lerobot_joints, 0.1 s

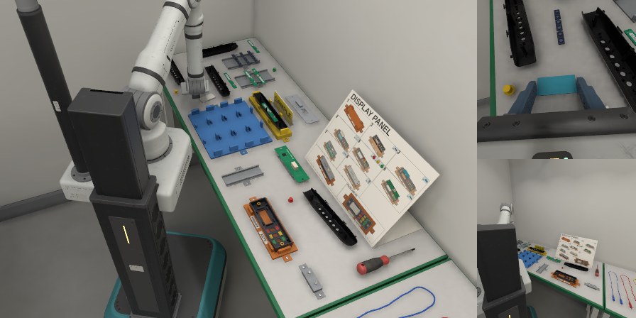R joints 14 52 131 149 52 -2, 571 -31 15, 73 25 -64, 32 -95 0, 63. Torso joints 543. Base. Camera -922 -448 1127, 70 11 -70, 15 -99 0
{"j1.pos": 13.8, "j2.pos": 51.9, "j3.pos": 130.7, "j4.pos": 148.6, "j5.pos": 52.4, "j6.pos": -1.7, "grip.pos": 57, "t1.pos": 542.7, "forward.pos": 0.0, "left.pos": 0.0, "turn_left.pos": 0.0}

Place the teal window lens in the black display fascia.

{"j1.pos": 13.8, "j2.pos": 51.4, "j3.pos": 130.9, "j4.pos": 148.5, "j5.pos": 52.1, "j6.pos": -1.5, "grip.pos": 48, "t1.pos": 542.7, "forward.pos": 0.0, "left.pos": 0.0, "turn_left.pos": 0.0}
